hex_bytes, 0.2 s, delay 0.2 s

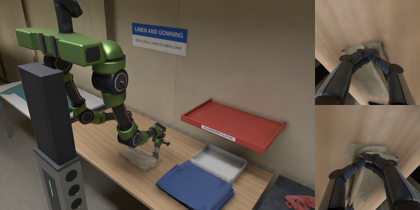R 1 1054 1377, -16 97 -19, -24 -23 -94, 0, tips 0 -13 143, 12 -1 144, -12 -1 144. L -203 1054 1538, -17 97 -20, 90 23 37, 0, tips 0 9 144, 12 3 144, -12 -1 145. Base. Camera 1107, 1 43 90, 100 -1 0

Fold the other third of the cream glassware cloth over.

7AC8E473C8B184E7A7FFF8008008008008008008008008007A375473375484C859FFF800800800800800800800800800800800800
